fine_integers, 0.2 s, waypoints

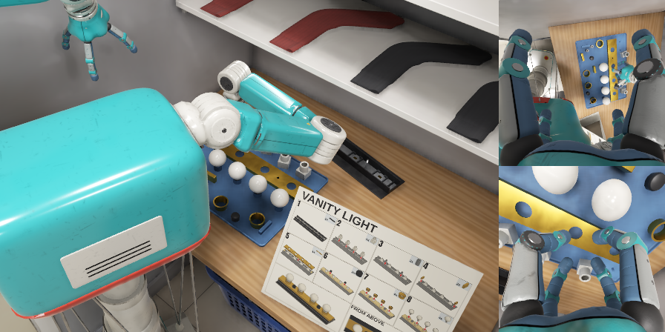R 247 -459 113, 0 1 -100, 100 2 0, 38, tips 0 -26 123, 25 0 123, 0 25 123, -25 0 123. L 272 -140 510, 32 -19 -93, 78 -50 37, 126, tips 0 73 123, 73 0 123, 0 -73 123, -73 0 123. Base. Camera -698 70 1157, 58 -36 -73, -51 -86 2
24736,-45894,11274,-21952,-22442,-134,3778,0,-2592,12319,2525,0,12332,0,2526,12332,-2525,0,12332,27215,-13990,51027,24588,13462,2783,12610,0,7273,12312,7280,0,12308,0,-7279,12308,-7279,0,12308,0,0,0

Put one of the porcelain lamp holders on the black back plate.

24458,-50580,10639,-21962,-22454,-136,3772,0,-2566,12365,2555,0,12341,0,2554,12341,-2554,0,12341,27235,-13990,51014,24591,13466,2768,12610,0,7273,12311,7281,0,12308,0,-7279,12308,-7279,0,12308,2,0,0
